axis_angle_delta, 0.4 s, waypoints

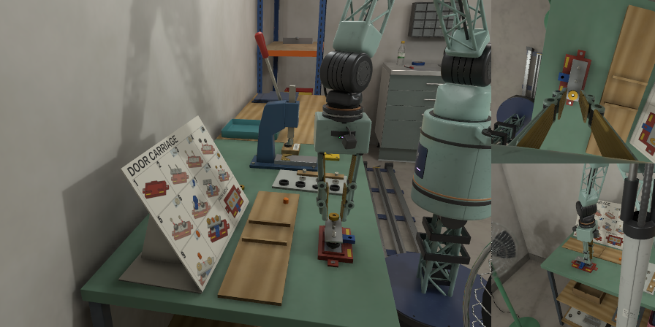R 461 579 880, 0 0 -100, 100 8 0, 34. Base. Camera 505 1465 1338, 19 -91 -36, -98 -20 -1

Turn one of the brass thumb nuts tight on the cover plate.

position: 0.0 0.0 -0.1; rotation: 0.01 -0.01 1.00 38.0
base: 0.0 0.0 0.0
